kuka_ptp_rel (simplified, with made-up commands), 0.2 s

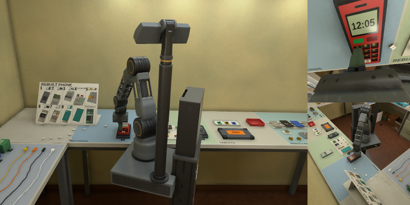R joints 41 12 134 0 34 30, 300 -208 49, 1 -1 -100, -95 -32 -1, 0. Torso joints 482. Base. Camera -260 1043 735, 25 -90 -35, -96 -28 4

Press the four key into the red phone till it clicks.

PTP_REL {A1 0.01, A2 -0.56, A3 -0.06, A4 0.01, A5 0.62, A6 -0.02}
